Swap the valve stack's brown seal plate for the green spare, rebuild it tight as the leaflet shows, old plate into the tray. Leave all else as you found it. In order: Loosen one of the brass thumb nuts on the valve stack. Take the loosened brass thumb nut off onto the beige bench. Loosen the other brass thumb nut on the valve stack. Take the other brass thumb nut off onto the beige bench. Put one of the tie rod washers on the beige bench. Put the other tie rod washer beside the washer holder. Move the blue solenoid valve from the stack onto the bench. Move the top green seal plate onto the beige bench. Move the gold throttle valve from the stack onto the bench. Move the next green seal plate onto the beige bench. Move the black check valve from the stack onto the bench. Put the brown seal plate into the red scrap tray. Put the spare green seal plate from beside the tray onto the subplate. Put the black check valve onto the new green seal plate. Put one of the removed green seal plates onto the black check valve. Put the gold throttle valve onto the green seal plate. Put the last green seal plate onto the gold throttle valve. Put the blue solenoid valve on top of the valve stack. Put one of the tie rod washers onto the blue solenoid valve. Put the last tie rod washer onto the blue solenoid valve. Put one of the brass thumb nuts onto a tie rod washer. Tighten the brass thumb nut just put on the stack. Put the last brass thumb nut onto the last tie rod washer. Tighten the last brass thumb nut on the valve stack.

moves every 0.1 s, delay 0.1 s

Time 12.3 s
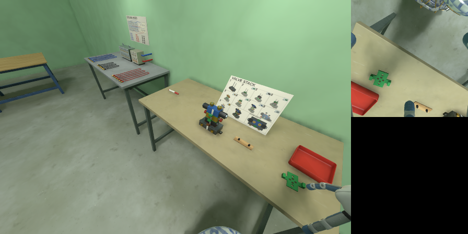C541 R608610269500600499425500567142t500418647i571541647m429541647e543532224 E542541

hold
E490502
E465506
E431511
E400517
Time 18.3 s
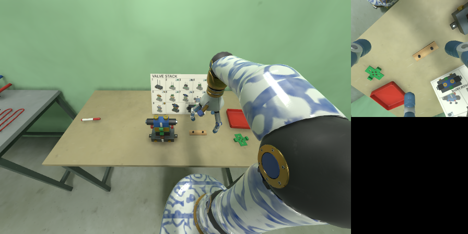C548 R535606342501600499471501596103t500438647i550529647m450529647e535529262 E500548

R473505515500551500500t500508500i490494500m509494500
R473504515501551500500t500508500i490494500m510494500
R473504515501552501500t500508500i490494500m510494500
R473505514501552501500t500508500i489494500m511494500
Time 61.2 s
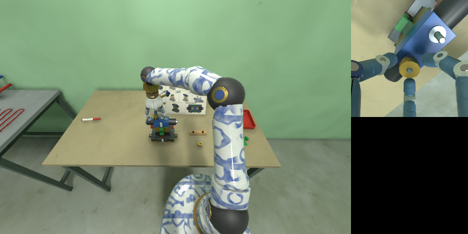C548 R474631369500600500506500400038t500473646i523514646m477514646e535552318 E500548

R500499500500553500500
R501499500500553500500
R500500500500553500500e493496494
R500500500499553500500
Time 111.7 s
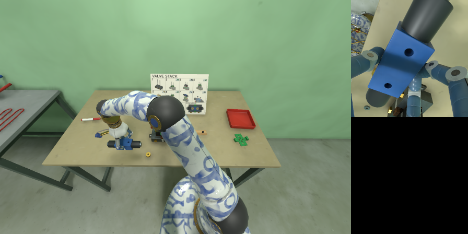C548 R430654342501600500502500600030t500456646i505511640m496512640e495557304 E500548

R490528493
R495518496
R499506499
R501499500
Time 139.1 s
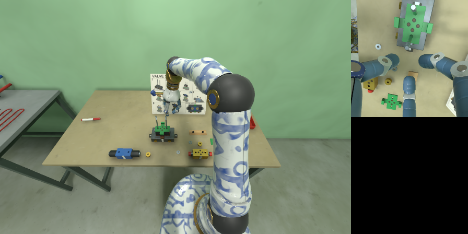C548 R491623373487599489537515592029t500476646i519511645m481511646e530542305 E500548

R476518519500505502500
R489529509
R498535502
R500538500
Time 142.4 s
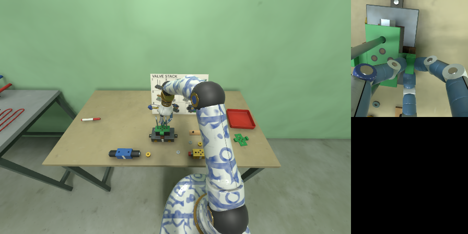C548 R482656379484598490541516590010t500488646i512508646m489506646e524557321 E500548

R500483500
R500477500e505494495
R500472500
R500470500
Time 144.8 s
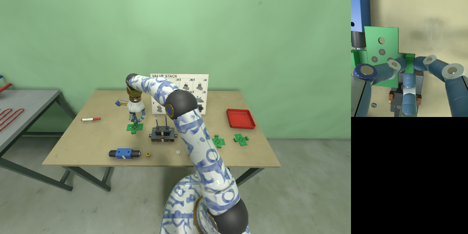C548 R442644371485598489542516589009t500488647i512506646m490506646e504564319 E500548

R487548498
R490545498
R494535499
R498523500
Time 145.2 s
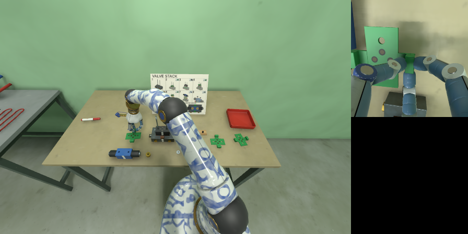C548 R436665370484598489542516589009t500488647i512506646m490506646e498573322 E500548

R500511500
Rt501510495i490492494m507494496
hold
hold
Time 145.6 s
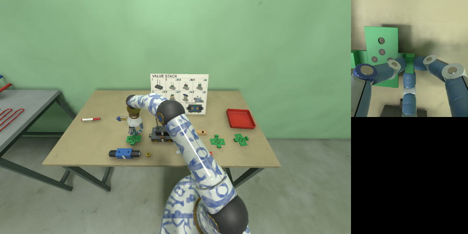C548 R435671370484598490542516589009t500487647i512506646m490506646e497576323 E500548

Rt501511494
hold
hold
R500499501
hold
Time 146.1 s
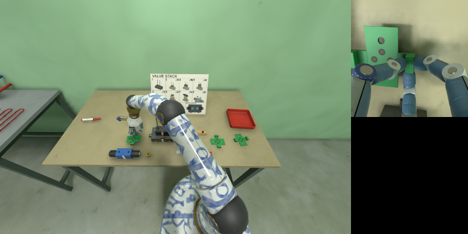C548 R435671370484598490542516589010t500487647i512507646m490506646e497576323 E500548

hold
hold
R501506499499503500500
R501512499498505500500
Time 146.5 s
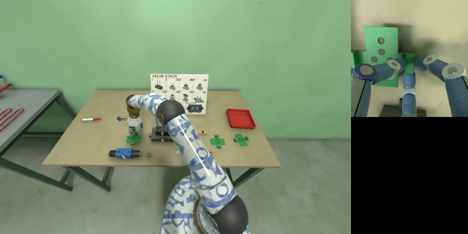C548 R435671370484598490542516589010t500487647i512507646m490506646e497576323 E500548

R501513499
R501511500499502500500
R501508500500501500500
R500507500
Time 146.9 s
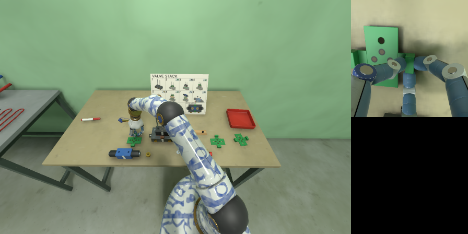C548 R435676370484598488547518586010t500487647i512507646m490506646e496579324 E500548

Rm506494496
hold
Rt501512494i488490492m508492494
Rt501513493i487489491m510492493
Rt501510495i489491494m508493495
Rt500504498i496497498m503498498
Rt500499500i501500500m499500500
Rt500499500i501501500m499501500
Rt500498500i502501500m498501500
Rt500498500i502501500m498501500
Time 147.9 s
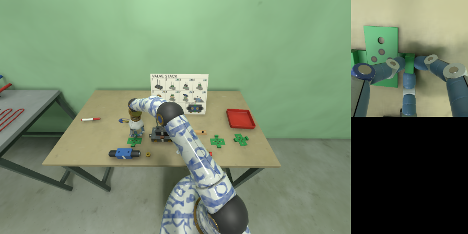C548 R435677370483598489547518587013t500485647i514508647m489506646e496579325 E500548

Rt500494500i505503500m494504501
Rt500491500i506503500m491505501
Rt500491500i504502500m490506501
Rt500496500m489506502
Rt500500501m490506502
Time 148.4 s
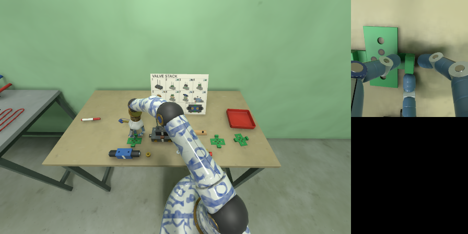C548 R435677370483598489547518587026t500477646i519511647m484509645e496580325 E500548

Rt500502500m491506503
hold
R501502500
Rm493505504
R501501500
R501494500
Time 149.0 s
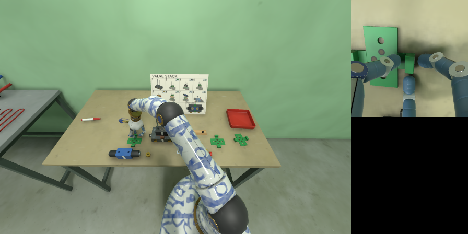C548 R435677370483598489547518587028t500478646i519511647m481510645e496580325 E500548

R501485500t500496500i503502500m489508504
R505470500500496499500t500491500i508505500m489507501
R511458501500492498500t500486500i512508500m491505499
R519454502499490498500t500483500i515509500m491505498
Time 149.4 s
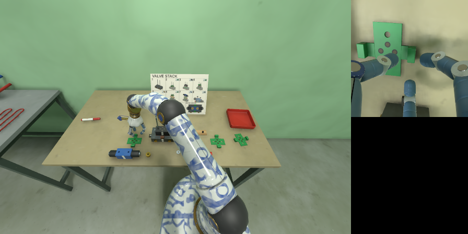C548 R437668370485598488543517588043t500472647i523513647m470518649e497576323 E500548

R524455503499490498500t500482500i516510500m489506498e519480498
R528456503499489498500t500482500i517510500m487507499
R531457503498489498500t500484500i515508500m487507500
R534458504498489497500t500490500m491505500
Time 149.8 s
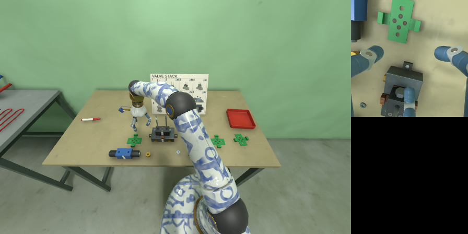C548 R447649371489598486530517594081t500451647i541524647m458525647e505566321 E500548

R535460504498490497500
R537462504498490498500
R539464504498489498500
R541467504498489497500
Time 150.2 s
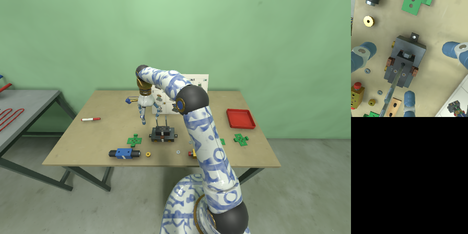C548 R463632373494598482515518597096t500444647i549528647m452528647e513559319 E500548

R541473505498490497500
R535491504498492498500
R526510503498494499500
R513525502499497499500
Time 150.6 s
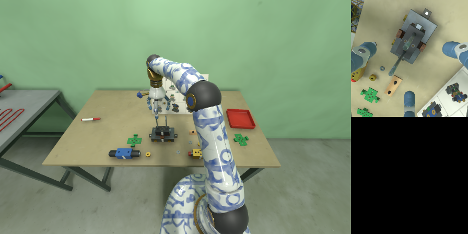C548 R478625374499598480503520598096t500444647i549528647m451528647e520555317 E500548

R504532501
R501534500
R500534500
R500534500
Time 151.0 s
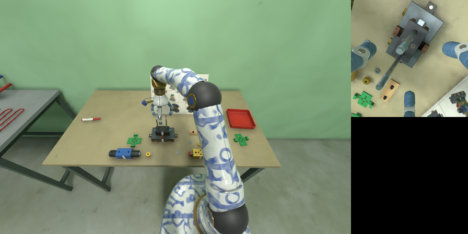C548 R481639375500598479501521598096t500444647i549528647m451528647e521557320 E500548

R500535500
R500534500
R500532500
R500526500
